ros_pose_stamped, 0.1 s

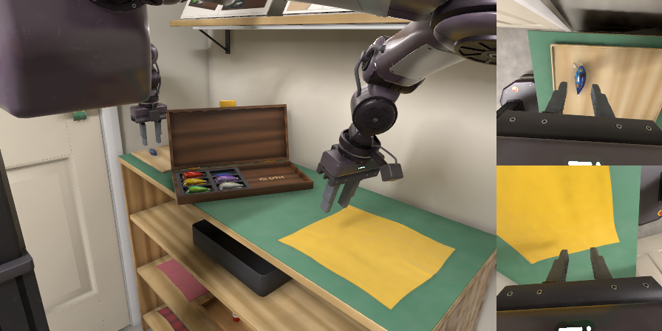R 428 -249 890, 9 28 -96, -95 32 0, 34. L 445 473 857, 0 3 -100, 99 -12 0, 38. Base. Camera -128 -548 1202, 67 65 -36, 70 -71 1
right_pose: {position: {x: 0.4283, y: -0.2490, z: 0.8904}, orientation: {x: -0.577, y: 0.803, z: 0.087, w: 0.121}}
right_gripper: {position: 0.0343}
left_pose: {position: {x: 0.4453, y: 0.4727, z: 0.8574}, orientation: {x: -0.747, y: -0.665, z: -0.010, w: 0.008}}
left_gripper: {position: 0.0378}
base: {forward: 0.0000, left: 0.0000, turn_left: 0.000}

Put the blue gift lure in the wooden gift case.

left_pose: {position: {x: 0.4451, y: 0.4739, z: 0.8456}, orientation: {x: -0.747, y: -0.665, z: -0.010, w: 0.008}}
base: {forward: 0.0000, left: 0.0001, turn_left: 0.000}
